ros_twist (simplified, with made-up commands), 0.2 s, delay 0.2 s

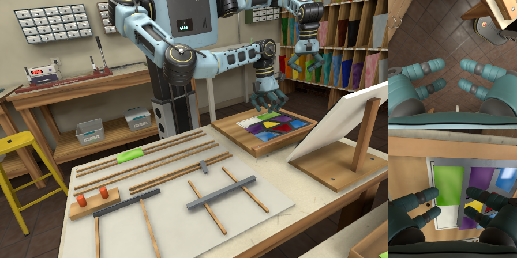R 394 92 890, 15 -2 -99, 97 -20 15, 38, tips 19 -26 111, 19 27 112, -19 27 112, -19 -27 112. L 397 333 979, 0 0 -100, -86 -51 0, 20, tips 19 18 109, 19 -18 109, -19 -18 109, -19 18 109. Base. Camera 818 -554 1211, -74 52 -43, 62 77 -13

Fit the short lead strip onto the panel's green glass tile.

right_twist: {linear: {x: 0.034, y: -0.272, z: 0.026}, angular: {x: 0.10, y: 0.22, z: 1.02}}
right_gripper: {position: 0.027}
right_thumb: {thumb_x: 0.000, thumb_y: 0.002, thumb_z: -0.006}
right_index: {index_x: 0.000, index_y: -0.004, index_z: -0.005}
right_middle: {middle_x: 0.000, middle_y: -0.007, middle_z: -0.005}
right_ring: {ring_x: 0.000, ring_y: 0.007, ring_z: -0.005}
left_twist: {linear: {x: 0.000, y: 0.000, z: 0.000}, angular: {x: 0.00, y: 0.00, z: 0.00}}
left_gripper: {position: 0.020}
left_thumb: {thumb_x: 0.000, thumb_y: 0.000, thumb_z: 0.000}
left_index: {index_x: 0.000, index_y: 0.000, index_z: 0.000}
left_middle: {middle_x: 0.000, middle_y: 0.000, middle_z: 0.000}
left_ring: {ring_x: 0.000, ring_y: 0.000, ring_z: 0.000}
cmd_vel: {linear: {x: 0.000, y: 0.000}, angular: {z: 0.00}}
